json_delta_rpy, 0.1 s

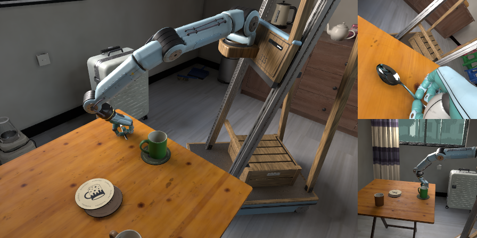R 768 183 626, -6 14 -99, -91 -41 0, 0, tips 17 37 105, 19 54 106, 6 44 72, -10 40 64, -21 39 58. Camera 649 1048 1338, -12 -81 -58, -99 11 6

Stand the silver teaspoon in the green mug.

{"arm": {"position": {"x": -0.5, "y": -0.2, "z": 3.1}, "thumb": {"thumb_x": 0.1, "thumb_y": 0.2, "thumb_z": 1.0}, "middle": {"middle_x": 0.1, "middle_y": 0.0, "middle_z": -1.7}, "ring": {"ring_x": 0.0, "ring_y": -0.1, "ring_z": -1.7}}}
